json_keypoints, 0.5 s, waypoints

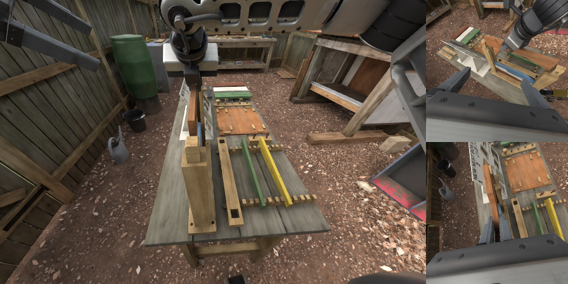R 534 -48 368, 60 -8 -80, -13 -99 0, 11. L 460 141 484, 43 -66 -62, -90 -28 -33, 110. Base. Head -11 41. Camera 123 -17 517, 74 -15 -66, -20 -98 0
{"right": {"points": [462.0, -39.3, 464.1, 536.0, -32.7, 368.5, 531.9, -63.9, 368.4]}, "left": {"points": [408.1, 220.3, 557.6, 401.4, 123.0, 462.1, 518.5, 159.3, 505.4]}, "base": [0.0, 0.0, 0.000], "head": [-0.200, 0.721]}

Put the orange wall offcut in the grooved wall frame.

{"right": {"points": [460.0, -38.5, 447.9, 533.4, -37.8, 352.4, 530.7, -57.6, 352.4]}, "left": {"points": [407.9, 220.4, 557.7, 401.2, 123.1, 462.2, 518.3, 159.4, 505.5]}, "base": [0.1, 0.0, -0.001]}
